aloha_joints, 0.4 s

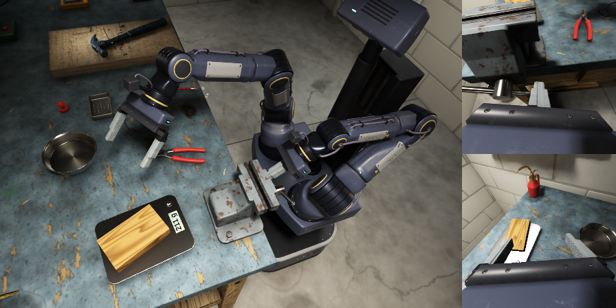R joints -56 45 -63 45 40 63 155, 628 37 199, 65 41 -64, 53 -85 0, 110. L joints 26 -63 47 136 18 46 171, 273 120 25, 77 1 -63, -13 -98 -17, 0. Torso joints 250. Camera 585 495 772, -26 -53 -81, -94 34 8
[0.454, -1.100, 0.815, 2.377, 0.306, 0.801, 2.993, 0.00, -0.981, 0.777, -1.098, 0.793, 0.701, 1.107, 2.707, 1.00, 0.250]

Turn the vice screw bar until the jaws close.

[0.439, -1.085, 0.524, 2.561, 0.310, 0.690, 2.677, 0.00, -0.981, 0.777, -1.097, 0.795, 0.701, 1.106, 2.706, 1.00, 0.250]
